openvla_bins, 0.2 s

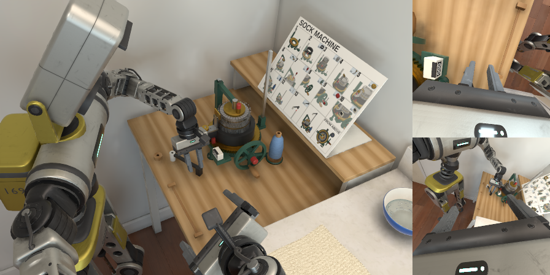R 4 152 697, -36 -21 91, 65 -76 8, 110. L -36 94 1287, 15 86 49, -89 34 -31, 28. Base. Camera 1061, 0 -72 -69

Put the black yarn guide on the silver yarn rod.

128 128 128 128 128 128 255 128 128 128 128 128 128 65 128 128 142
